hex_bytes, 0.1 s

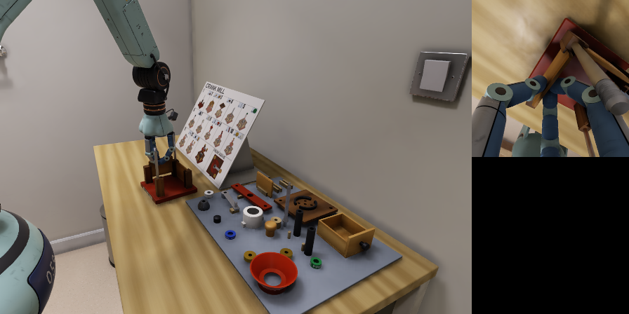R -224 343 782, -2 100 5, 61 5 -79, 1, tips 0 -12 147, 6 3 145, -6 3 146. Base. Camera 428, 1 39 92, 100 -3 0

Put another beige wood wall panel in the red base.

800802836800800800F71800800800800800800800800800800800800
